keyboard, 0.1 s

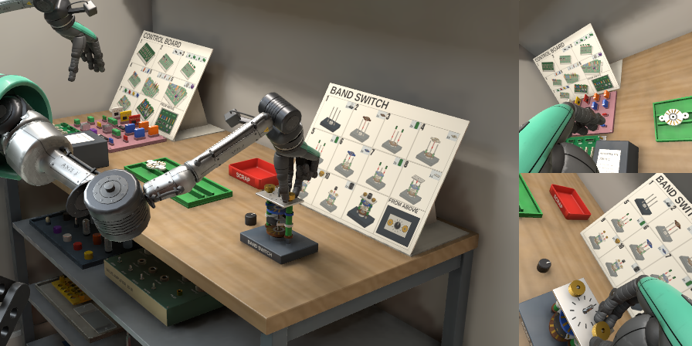R 64 550 1389, 0 100 0, 37 0 93, 16, tips 17 32 124, 24 62 125, 6 64 125, -10 40 61, -21 40 55. L -421 397 1798, 0 100 0, -39 0 -92, 96, tips 15 12 123, 21 -106 124, 4 -106 125, -13 -107 122, -28 -104 102. Base. Camera 1525, 0 34 94, 100 -1 0

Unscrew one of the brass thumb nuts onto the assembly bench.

R> w1 e12 z2 thumb 0 -2 0 index 0 2 0 middle 0 2 0
